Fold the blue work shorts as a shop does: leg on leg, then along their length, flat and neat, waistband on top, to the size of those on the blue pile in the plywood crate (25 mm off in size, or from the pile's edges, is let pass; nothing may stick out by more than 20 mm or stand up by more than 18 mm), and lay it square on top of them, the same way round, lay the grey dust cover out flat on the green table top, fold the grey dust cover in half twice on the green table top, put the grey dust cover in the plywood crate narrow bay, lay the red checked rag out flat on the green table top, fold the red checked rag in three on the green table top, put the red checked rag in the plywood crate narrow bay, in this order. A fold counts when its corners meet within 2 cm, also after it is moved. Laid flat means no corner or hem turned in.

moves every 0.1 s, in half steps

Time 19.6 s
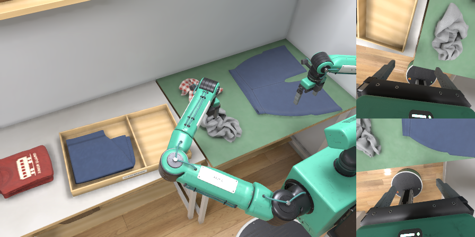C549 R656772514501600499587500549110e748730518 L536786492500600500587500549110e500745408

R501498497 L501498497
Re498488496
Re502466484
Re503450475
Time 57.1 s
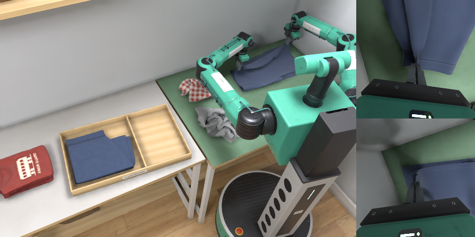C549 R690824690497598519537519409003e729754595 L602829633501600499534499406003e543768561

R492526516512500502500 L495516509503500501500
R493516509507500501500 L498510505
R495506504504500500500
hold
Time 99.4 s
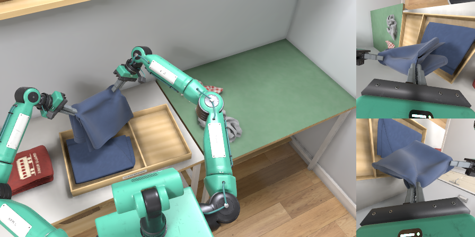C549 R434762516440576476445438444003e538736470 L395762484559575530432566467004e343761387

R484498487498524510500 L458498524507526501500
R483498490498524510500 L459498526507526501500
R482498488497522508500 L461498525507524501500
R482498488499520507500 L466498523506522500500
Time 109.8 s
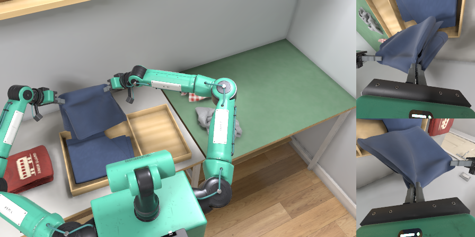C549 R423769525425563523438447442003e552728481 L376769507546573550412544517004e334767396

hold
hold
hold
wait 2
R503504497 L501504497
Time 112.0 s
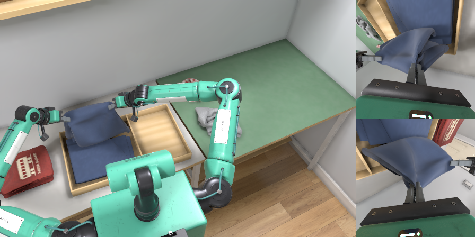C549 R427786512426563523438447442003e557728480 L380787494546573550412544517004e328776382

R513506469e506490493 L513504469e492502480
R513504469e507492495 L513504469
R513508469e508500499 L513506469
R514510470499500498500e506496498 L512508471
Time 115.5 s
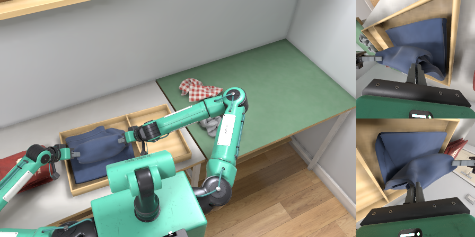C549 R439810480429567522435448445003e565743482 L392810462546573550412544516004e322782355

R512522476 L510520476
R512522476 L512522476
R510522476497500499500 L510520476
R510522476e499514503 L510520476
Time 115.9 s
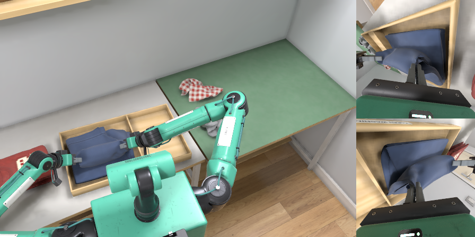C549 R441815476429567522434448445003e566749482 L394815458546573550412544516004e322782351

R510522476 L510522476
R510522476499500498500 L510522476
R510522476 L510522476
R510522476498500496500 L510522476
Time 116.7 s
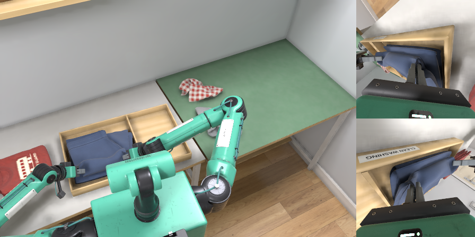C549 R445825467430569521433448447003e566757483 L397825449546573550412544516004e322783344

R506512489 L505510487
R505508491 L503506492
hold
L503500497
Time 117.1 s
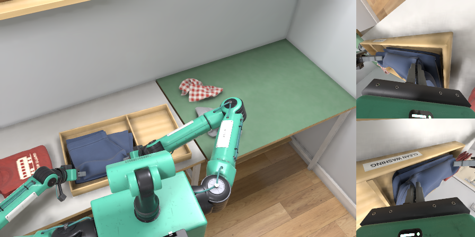C549 R445827465431569521433449447003e566759483 L398827448546573550412544517004e322783343

hold
hold
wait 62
R502500499500500500510 L501500497500500500510
R504500498500500500513 L500502496500500500512
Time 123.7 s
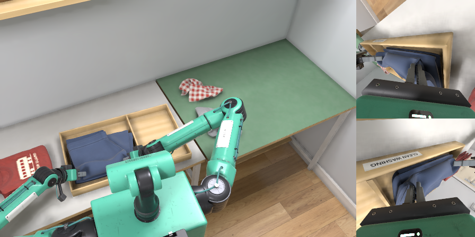C549 R445827465431569521433449447006e566759483 L398827447546573550412544517006e322783343

R504500498
R504500498500500500508 L499500498500500500508
R504502500 L499500498
L499500498
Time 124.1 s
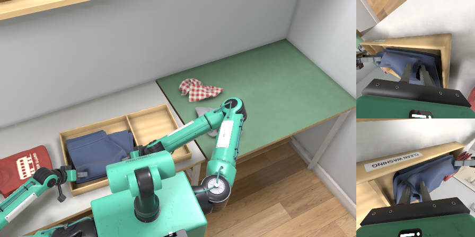C549 R446827465431569520433449447024e566759483 L398828447546573550412544516024e322783342

R504500498
hold
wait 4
R508498499 L496498495
R515498500 L490498491500500500503
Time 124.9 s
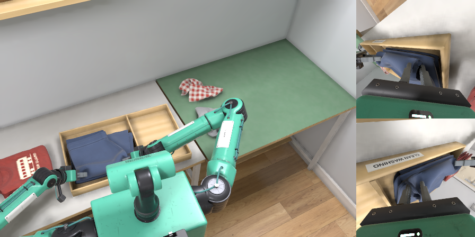C549 R446828466431569520433449447024e567759483 L397828447546573550412544516024e322783341

R523496503 L482498488
R530496505500500500503 L477496486
R533494506e531486487 L474494485
R530494505e530486488 L477492486
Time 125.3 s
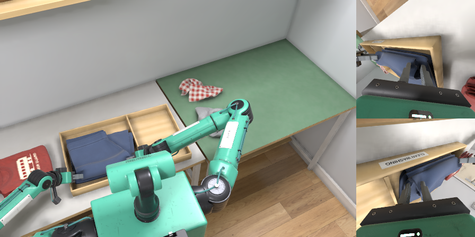C549 R451827466431569520433449447027e573758481 L393827444546573550412544516027e321780336

R526492506e525488487 L478492488
R524492505e521486489 L478490489
R522490506501502497500e516486491 L481490491499498503500
R521486509e513484490 L481486491500496504500
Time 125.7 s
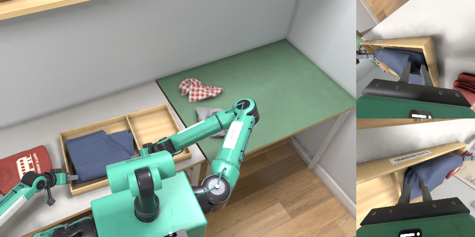C549 R457826468431570521432449447027e579755478 L388826442545574550412544516027e321776332

R519482509502502495500e512476493 L483484490500496504500
R518480508502502495500e510470494 L484478492499496503500
R516476508502502495500 L484474494497496503500
R516474506502504495500 L486474497498496505500
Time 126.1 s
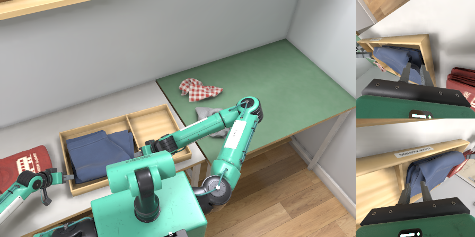C549 R460822470434572523430452447027e581750477 L384822440542575551410542513027e321773329

R515472505 L488474498500496504500
R512474504501502497500 L490474498499496503500
R510480502501502497500 L492478497
R505486502 L496484500501498502500
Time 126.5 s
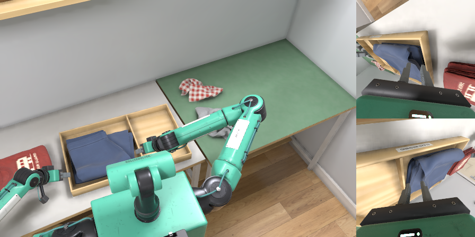C549 R463817471436573525428455448027e583745475 L381817440539577551409540510027e321771328

R503492501
hold
hold
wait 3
R500500500
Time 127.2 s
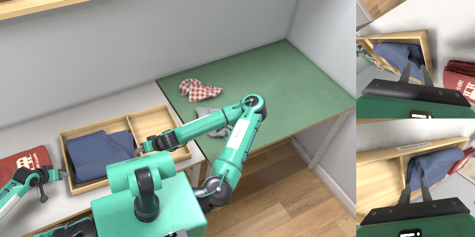C549 R463816472437573525427455448027e583745475 L381816440538577552409539510027e321771328

hold
hold
hold
R498484501501502497500e486478502 L502484504499498503500
R492468506504502494500 L505468511498496505500
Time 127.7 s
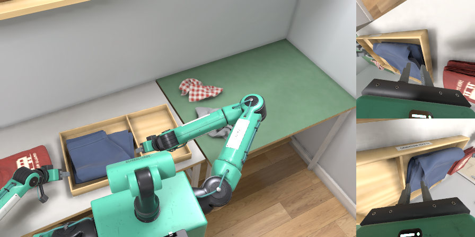C549 R462815472437574525427455449027e583744475 L381815441538577552408539509027e321771328

R483448511505504491500 L506448519497492508500
R478434514506506489500e458436502 L509436527496488510500
R476426514508508488500e452426498 L510426530496486510500
R474424515510508487500e450426495 L510424530496486510500e498496574
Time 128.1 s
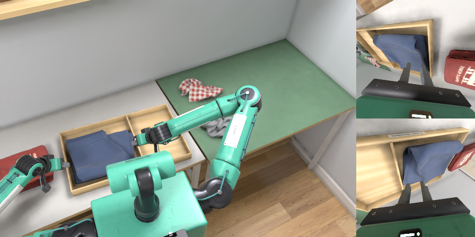C549 R458803475444577531422463450027e575731475 L382803446529581552406533501027e320773339

R475424517508508488500e455430491 L510424528496486512500
R476424514508506488500e456436488 L510426528496488512500
R478432514507506491500e462446487 L511432526496488510500
R481442512507506491500e467454488 L507440523498490510500
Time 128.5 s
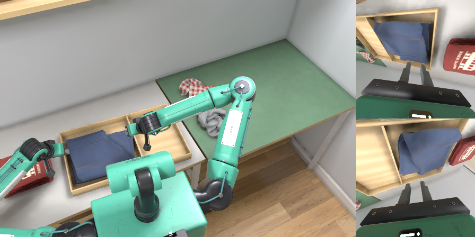C549 R452788478452579538417473452027e566717473 L384788452517584551404525491027e320770354

R487454510506504493500e475466491 L507454517499492507500
R492468506505502496500e482478494 L506468510500494504500
R496482502 L505482507
hold
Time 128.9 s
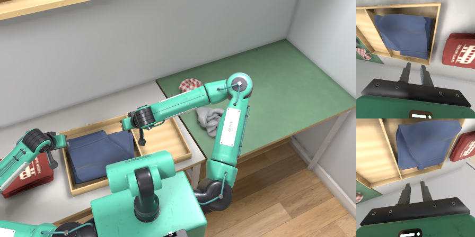C549 R450781480456580541415478453027e562711471 L385781455512585551403522486027e321768362

R502498499500500500500
hold
hold
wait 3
L502500499
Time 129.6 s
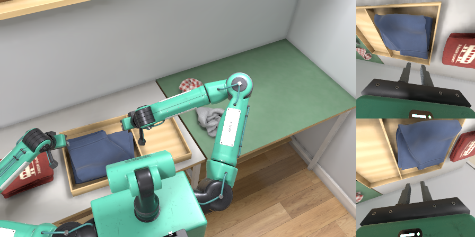C549 R450781480456580541415478453027e562711471 L385781455512585551403522487027e321768362

hold
L502498499
hold
R493500499499500498505 L502498499500500500503
R477500503 L499498498498500496500
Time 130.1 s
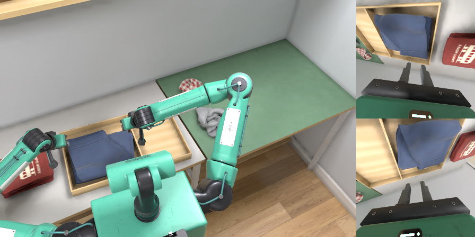C549 R449781480457580541415478453031e561711471 L385781455512585551403522487030e321768362

R453504507498502496510 L495498498497498493503
R431508511497502493500 L491498499496498491500
R418514512496502491509e397496512 L487500501495498489504
R419518514496502491500e398500510 L484500502496498486500
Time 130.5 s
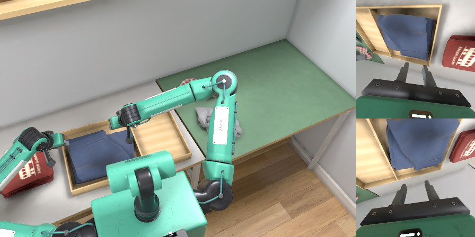C549 R439783482460582540413481454050e546710473 L383781455516585550405527485037e321768360

R423520512496502491509e404508507 L484500502496498486503
R429522512496502491500 L484500504497498488500
R434526512496502491508 L485502506497498488503
R438528513499502492500 L483502507496498486500
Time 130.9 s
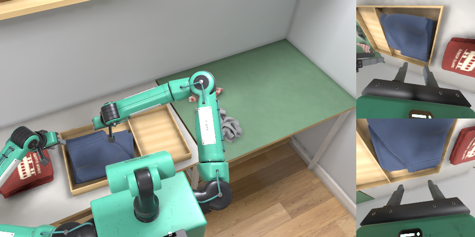C549 R420788486468587538411486456067e527713475 L379782457524584548408536483043e321770357

R442532511499502492509 L481502506495498487504
R446534511496502491500 L479502507495498489500
R451536512496500491509 L480502508497498488503
R455538512496500491500 L478504509496498486500
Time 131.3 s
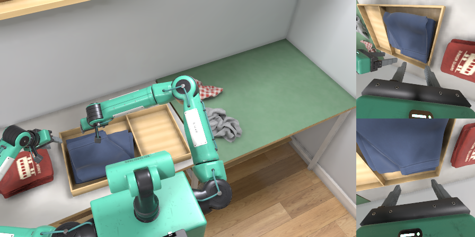C549 R408796488475590536410492457085e511719475 L374783458532583545413544480050e320771355

R461540510497502493509 L476504510495498487504
R465542510497502493500 L476506510495498489500
R470542510496502491509 L476506510497498488503
R474542511496502491500 L474506511497496488500
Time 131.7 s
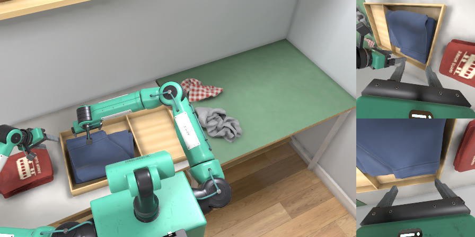C549 R400805491482592534409497459103e499727474 L368784461539581543417552478057e320772354

R480542510499502492507 L472506511497496488503
R486542512499502492500 L472506511495498489500
R490546513498500494500e464536496 L472512511496498491500
R492554512 L469518513
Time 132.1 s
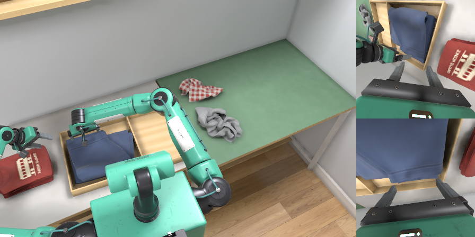C549 R396815493488594532409502460110e492734473 L362786463545579542422558475060e321773354

R493556509500500500500 L467524514
R496554506 L468526516
R498546505 L473524513
R499534503 L480518510
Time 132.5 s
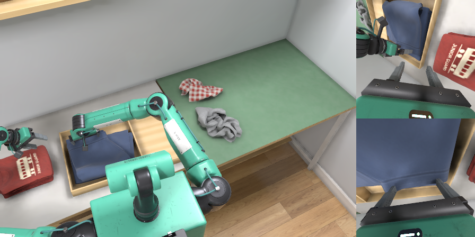C549 R395826495488594532409502459110e488741473 L355792467545579542423558474060e321775355

R501520502 L491510504
L498502501
hold
L502496499
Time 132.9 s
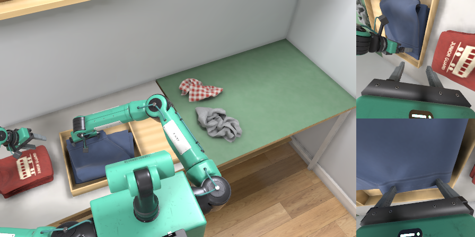C549 R394829496488594532409502460110e488743473 L353794467545579542423558474060e321776355

hold
hold
hold
L504496498
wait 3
R502502499
R501504497
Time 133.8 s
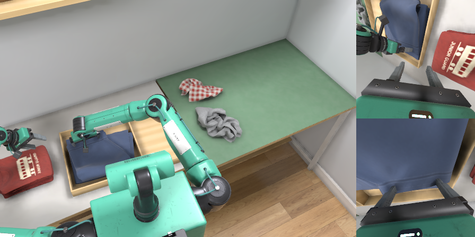C549 R394829496488594532409502460110e488743473 L353793467545579542423558474060e321776355

R502508495500502500500
R502512495
R501516493499502503500
R500518494499502503500
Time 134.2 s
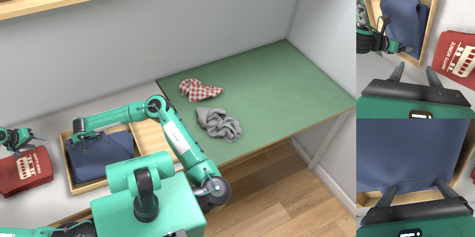C549 R394831495488594532408501461110e487744473 L353793467545579542423558474060e321776355

R501520493
R501520493498502501500
R501522493
R501524493
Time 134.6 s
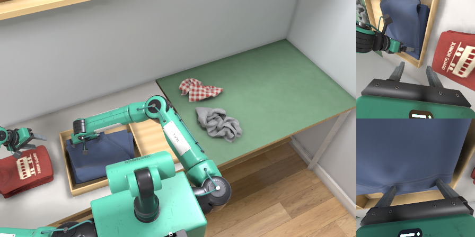C549 R394831495487594533408501462110e487744473 L353793467545579542423558474060e321776355

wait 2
R502518495
R502512495
R500508496
R500504496
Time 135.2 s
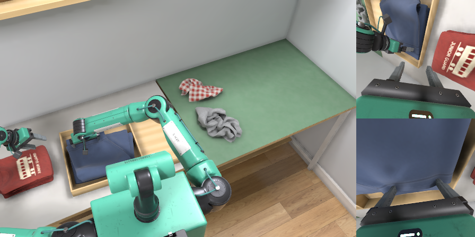C549 R394831495487594533408501461110e487744473 L353794467545579542423558474060e321776355

hold
hold
hold
R502506499
R499506503
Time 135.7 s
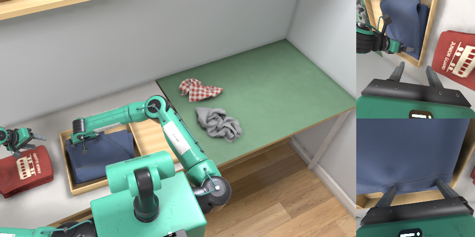C549 R394831495488594532408501462110e487744473 L353793467545579542423558474060e321776355

R497506508 L502498499
R496508512
R496508517
R496508517
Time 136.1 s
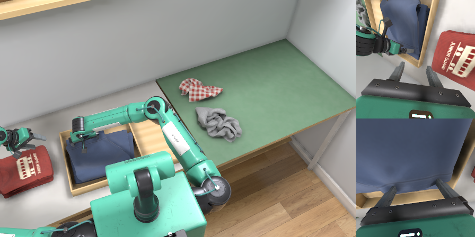C549 R393831496488594532408501462110e486746473 L353793467545579542423558474060e321776355

R498508516
R499506513
R500506511
R499506509
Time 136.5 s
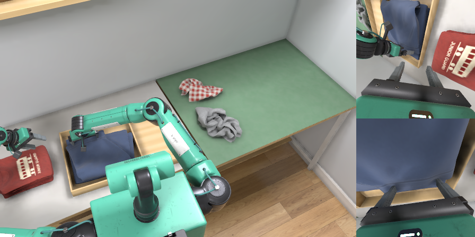C549 R392832499488594532407502462110e485747472 L353793467545579542423558474060e321776355

hold
hold
hold
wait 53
R503498501497500499500
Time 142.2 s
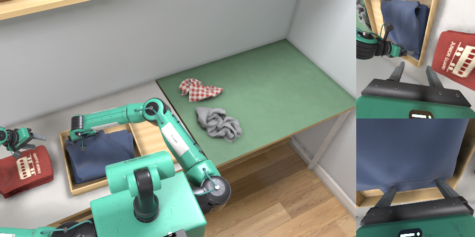C549 R392832500489594532407502462110e485747472 L353793467545579542423558474060e321776355

R503492501497500497500
R502484499494502492500
R502476495493502488500
R501476491492504486500
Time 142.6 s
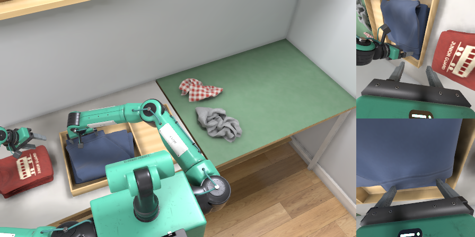C549 R392829500496596528407507463110e482747470 L353793467545579542423558474060e321776355

R501480491492504486500
R499488487494502490500
R498494486495502493500
R498498479
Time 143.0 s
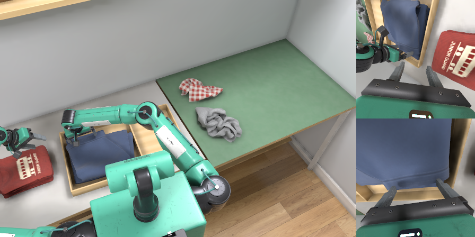C549 R391827497504597524407512465110e478748468 L353793467545579542423558474060e321776355

R500500474
R502500473
R502500480
R503506486
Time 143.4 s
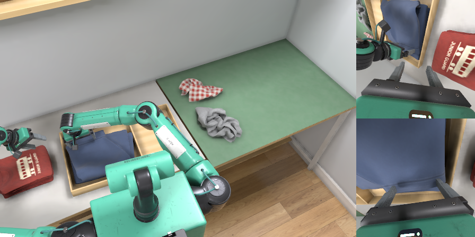C549 R390827492504597524407512465110e477747467 L353793467545579542423558474060e321776355

R501510493
R502516495
R503518497
R503516497
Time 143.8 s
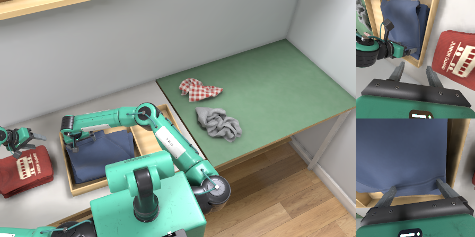C549 R390831492504597524407512465110e477749467 L353793467545579542423558474060e321776355

R504510498
hold
hold
hold
hold
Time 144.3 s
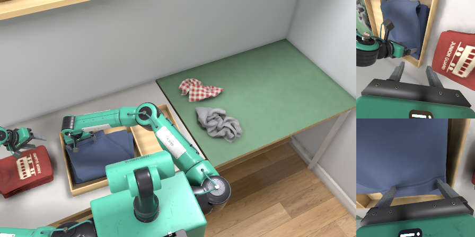C549 R390831492502597523407511465110e477749467 L353793467545579542423558474060e321776355

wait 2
R502506499
R501504502
R499502509504498498500
R499504513507498501500
R499504518510500502500
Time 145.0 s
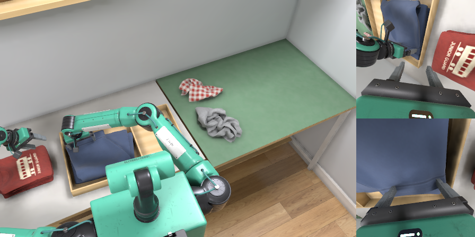C549 R390831493501597525407510464110e477749467 L353793467545579542423558474060e321776355

R499504520510500502500
R500506522512500502500
R501506523512500502500
R503506523
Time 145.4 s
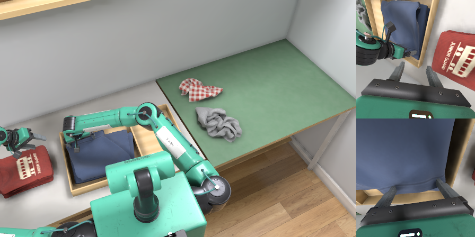C549 R389831496498595530407510463110e478749468 L353793467545579542423558474060e321776355

R503508523
R502508521504502498500
R502508521
R502508521
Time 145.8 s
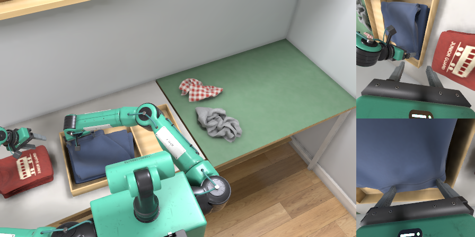C549 R388832500497595532407509464110e478750468 L353793467545579542423558474060e321776355

R502506516
R502504516
R504504514
R503504512
